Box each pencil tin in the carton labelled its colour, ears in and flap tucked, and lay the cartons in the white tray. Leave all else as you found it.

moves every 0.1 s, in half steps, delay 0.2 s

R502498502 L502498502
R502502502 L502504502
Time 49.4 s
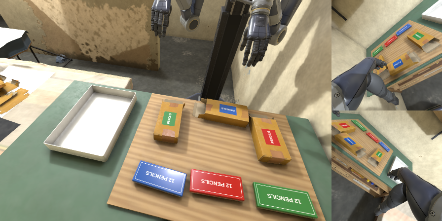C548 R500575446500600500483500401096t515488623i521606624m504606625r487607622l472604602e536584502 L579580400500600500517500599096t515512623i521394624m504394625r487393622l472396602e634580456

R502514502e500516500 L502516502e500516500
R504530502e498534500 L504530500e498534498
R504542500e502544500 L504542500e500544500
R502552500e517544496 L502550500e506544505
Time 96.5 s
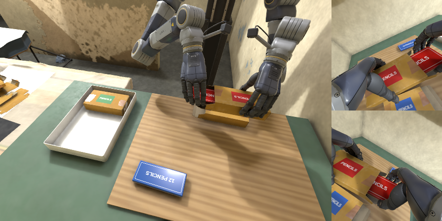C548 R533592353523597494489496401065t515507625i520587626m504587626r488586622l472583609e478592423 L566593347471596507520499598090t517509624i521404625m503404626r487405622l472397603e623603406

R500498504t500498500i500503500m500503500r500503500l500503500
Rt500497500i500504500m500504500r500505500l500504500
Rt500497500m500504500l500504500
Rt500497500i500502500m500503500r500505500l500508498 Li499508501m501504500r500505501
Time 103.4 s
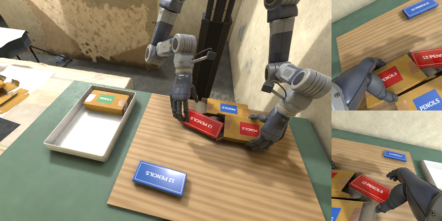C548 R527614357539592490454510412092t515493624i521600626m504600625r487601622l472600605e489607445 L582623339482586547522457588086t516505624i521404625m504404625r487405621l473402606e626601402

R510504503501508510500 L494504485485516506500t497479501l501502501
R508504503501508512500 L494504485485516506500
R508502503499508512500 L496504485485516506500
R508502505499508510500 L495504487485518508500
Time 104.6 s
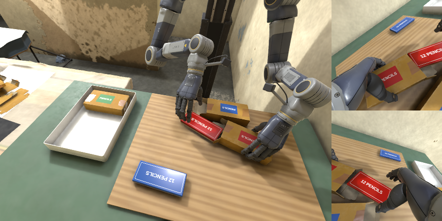C548 R530616357521597485443500418092t515493624i521600626m504600625r487601622l472600605e490606439 L579626328482595524555489583086t515505624i521404625m504404625r487405621l474402606e627602405

Ll499503501
hold
hold
Li500510501r501504501l500505502
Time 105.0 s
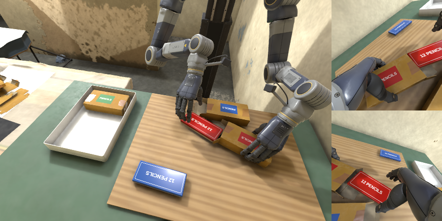C548 R530616357521597485443500418092t515493624i521600626m504600625r487601622l472600605e490606439 L578626327481596521558494581086t515505624i521404625m504404625r487404621l474402606e627602405

hold
hold
hold
hold
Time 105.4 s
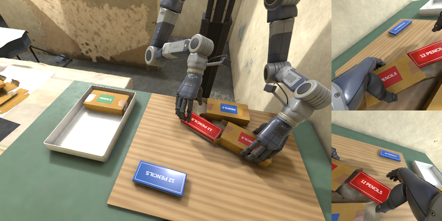C548 R530616357521597485443500418092t515493624i521600626m504600625r487601622l472600605e490606439 L578626327481596521558494581086t515505624i521404625m504403625r487404622l473404606e627602405

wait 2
R498518500500508500500t500502500m500499500r500496500l500498501 Lt499490502i500505501m500502501r500501500l500502501
R498536498500514500500t500507501i500498500m500498500r500495500l500497501 L500500502t500499500i500500501m500501500r500500501l501500500
R500542500500512498500t500504500m500496500r500498500 Lt500501500i500498500m500498500r500498500l500499500
R500540502500508498500t500506500i500492500m500492500r500494500l500496502 Lt500502500i500497500m500497500r500497500l500498499
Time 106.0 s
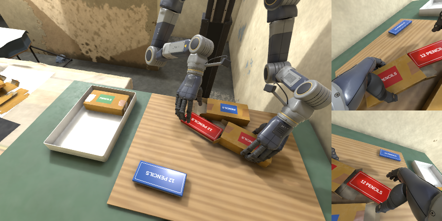C548 R530619357520597485440500420091t515494624i521600626m504600625r487599622l472599605e491607441 L578626327481596521558494581087t515506624i521404625m504403626r487404622l473404606e627602405

R500538502t500510499i500490499m500488500r500489500l500491502e504504517 Lt499503500i500496500m500496500r500496500l500497499
R500534502t500511500i500490500m500488500r500489500l500487502 L500500502t499506499i500494499m500492500r500493500l500493496
R498518502t500512500i500490500m500488500r500489500l500493501 L500504502498498502500t500504499i500495499m500495499
R500506502t500502500i500499500m499500500r500500499l500499500 L502506502495496506500t500501500m500497500r500496499l499495497
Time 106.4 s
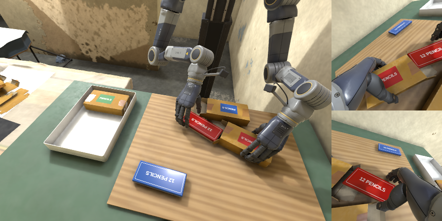C548 R530627357520597484436501423075t515502624i521592626m504592625r487592622l473592608e493608444 L578626327481596521558494581094t515509623i521400625m504400626r487401622l474402605e627602405

Rt500509500i500498500m500500499r500499500 L504508502493496507500l499499500
Rt500517500i500496500m500499500r500499500 L504506502495496506500t500498501
Rt500520499i500492500m501496500 L502504502498498504500l499501501
Rt500518499m500495500 L500502502l499502501
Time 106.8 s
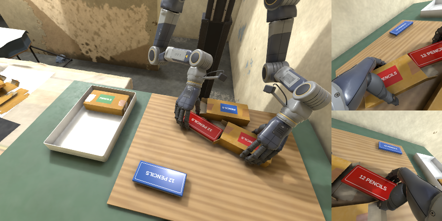C548 R530630356520597484436501423067t515506624i521588625m504588625r487588621l473585609e493608446 L579628327477596517556499583096t515513623i521395624m504395625r487395621l473394601e626604409

Rt500518499i500490500m500493500l500499500 Lt500497501l499502501
Lt500498501i500507501m500504500r500505500l499500500
Lt500499500i500516501m500511500r500513500
Li500508501m500511499r500513500
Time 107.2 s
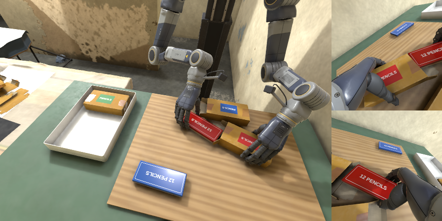C548 R530630357520597484436500423065t516507625i521587626m504588625r487588622l473584609e493608446 L579628327476596516556500583096t515513623i521395624m504395626r487395621l472396602e626604410

Li500498501m500511500r500506500
Lt499487504i500502501m500497500r500501500
Lt499479506i500508501m500497500
Lt499474506i500517501m501498500l501501501
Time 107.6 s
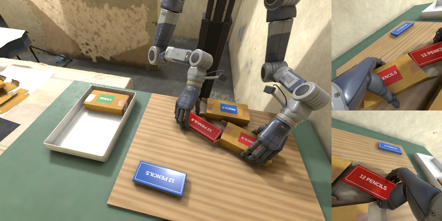C548 R530630356520597484436500423065t516507625i521587626m504587626r487588622l473584609e493608446 L579628327476596517556500583096t516518621i521399626m504404625r487405621l471395602e626604410

Li500515501m500503500r500502500
Rt499518499 Lt499482503r501505501
L498500502t499485503r501506501l500502501
L498498502
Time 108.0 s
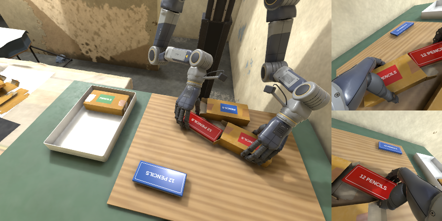C548 R530630356520597484436500423065t516507625i521587626m504587626r487588622l473584609e493608446 L579628327476596517556500583090t516508624i521403625m504402625r487403621l472395602e626604410

Ll499502501
L500496502m501501500r500504500l499502501
L500496502
Lt498483503l499502501
L500500502
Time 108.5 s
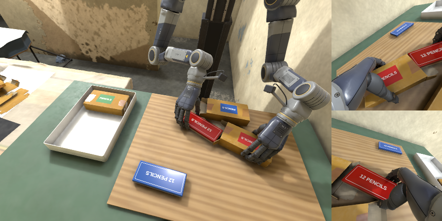C548 R530629356520597484436500423065t516507625i521587626m504587626r487588622l473584609e493608446 L579627327476596516556500583089t516508624i521404625m504403625r488405621l472399604e626604409

hold
Rt498518498m501494499r501497500 Lt497485503r500505501l499501501
hold
R500496502 L500496502
R498476502 L500480502r501503500l500499499
R496454504 L500458500e510490485
R497438506500498500500 L500442500t499484503l500497498e513486477
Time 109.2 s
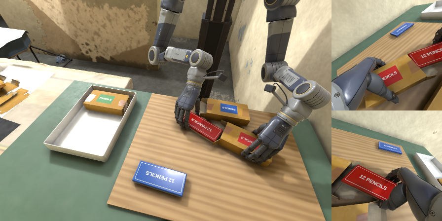C548 R530629357520597484436501423065t515507624i521587626m504587625r488588622l473584609e493608445 L579627327476596517556500583091t515509624i521404625m504403625r487405622l472400605e626604409

R495432508500496502500 L500436502e509484475
R491430507500492502500t501519499i499492500 L497434506500498500500t501486503i500511502e507486475
R485432506500486500500 L495436511500494500500
R469438505500476500500 L485442525500488500500
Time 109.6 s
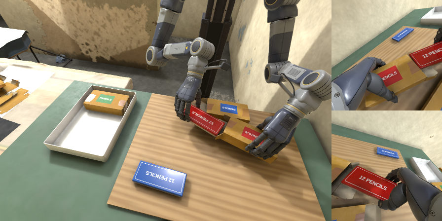C548 R529615357520597484437500422065t514507624i521587626m504587625r488588622l473584609e490605437 L578614327476596516556500583089t514507624i521403625m505403625r488404621l472397603e629601404

R455446505500470500500 L478446536500482500500
R449456504500466500500 L473456545500476500500
R447464502500464500500e458484512 L470466549500474500500
R450468499500466500500 L468470551500474500500
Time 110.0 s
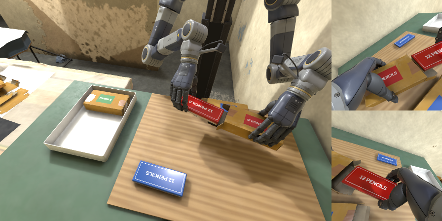C548 R521603358522597488453500412065t515507624i521587626m504587625r488588622l473584609e483602436 L575602333474596513546500589090t515508624i521404626m505403625r488404621l472397603e627601404

R454470497500468500500 L470470549500474500500
R460472496500472500500 L475474546502476500500
R466474496500480500500 L478476538502480500500
R482484498500490500500 L487486523500490500500
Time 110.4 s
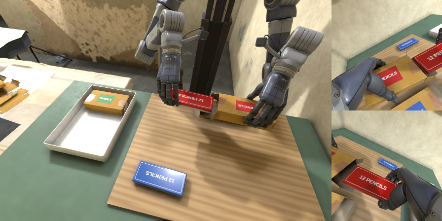C548 R512597358524597494475500403065t515507624i521587626m504587625r488588622l473584609e477599437 L569596342472596508529501596090t515508624i521404626m505403625r488404621l472397603e624603406

Lt501487503m499502501r500505501
R502500502
R502500502
L500498502
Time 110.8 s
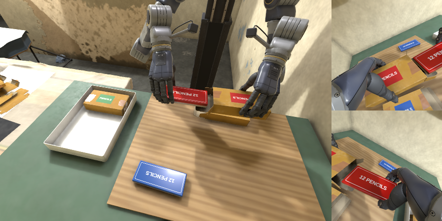C548 R507593357524597497485500401065t515507624i521587626m504587625r488588622l473584609e473597436 L566593347471596505520500598090t515508624i521404626m504403625r488404621l472397603e622603406

Rt502518499i500491500m500494499r499497500 Li500510501r500503500
hold
hold
hold
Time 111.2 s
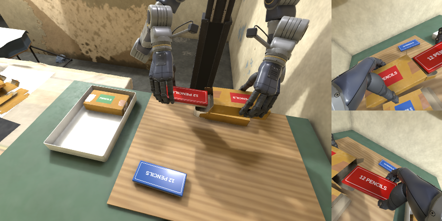C548 R507593357524597496484500401065t515507624i521587626m504587625r488588622l473584609e473597437 L566593347471596506520500598091t516509624i521404626m504403626r488405622l472397603e622603406

R502500500
hold
Rt499519499 Lt499487503
hold
hold
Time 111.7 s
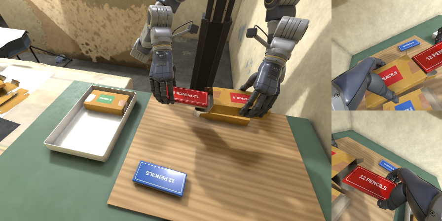C548 R507594357524597497484500401065t516507624i521587626m504587625r487587622l473584609e473597437 L566593347472596506520500598091t516509624i521404626m504403626r488404622l472397603e622603406

R514496502497498494500
R528494499495496487500
R545496495
R557500492
R561500491500500498500
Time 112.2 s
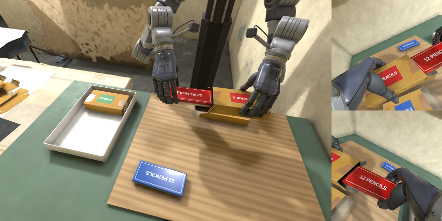C548 R511593356529595495486499401065t516507625i521587626m504587625r487587622l473584609e475598437 L566593347472596506520500598091t516509624i521404626m504403626r488404622l472397603e622603406

R559500492e507492471
R555502494
R549502493
R543502495
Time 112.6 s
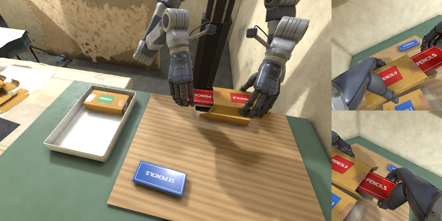C548 R526594354530595496486500401065t516507625i521587626m504587625r487587622l473584609e478597430 L566593347472596506520500598091t516509624i521404626m504403626r488404622l472397603e622603406

R535504496t499514499i500493500m500496500
R520502498t500505500i500498500m500499500r500499500
Rt500499500i500501500m500501500r500501500l500501500
Rt500498500i500502500m500502500r500502500l500503500
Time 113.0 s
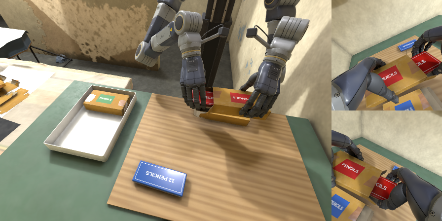C548 R533595353530595496486500401066t515507624i521587626m504588625r487587622l473584609e480596426 L566593347471596506520500598091t516509624i521404626m504403626r488404622l472397603e622603406

Rt500497500i500503500m500503500r500504500
Rt500496500i500504500m500504500r500505500l501501500 Lt498487503i499510501m501502500r500504501
Rt500496500l500506499 Lt498486503i499512501m501503500r500505501
Rl500507498 Lt500483502i500508500m500503499r500502500
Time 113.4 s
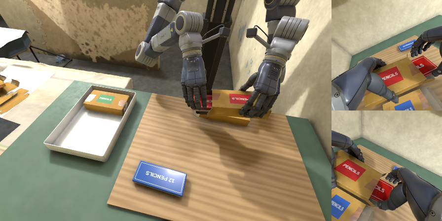C548 R533595353530595495486500401072t515503624i521591626m504591625r487591622l473587609e480596426 L566593347472596506520500598086t515506625i521407626m504404626r487405622l472396602e622603406

R502500502l499506498 Lt501489501i500503500m500503499r500500499
Lt501510497i501496499r500501499l500501501
Rl499503499 Lt500507497m500504500r500502500l501507504
Lt500510498i500498499m500501500r500502500l501512506
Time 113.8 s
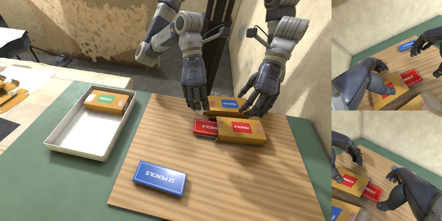C548 R534595353530595495486500401077t515501624i521592626m504592625r487593622l473591609e480596426 L566593347471596506520500598065t515491627i521415626m504407625r488408622l472396603e622603406

Lt500504499i500498500m500502500l500505502
Lt500497500i500499500m500501500l500501501
Lt500497500l500502501
Ll500503501
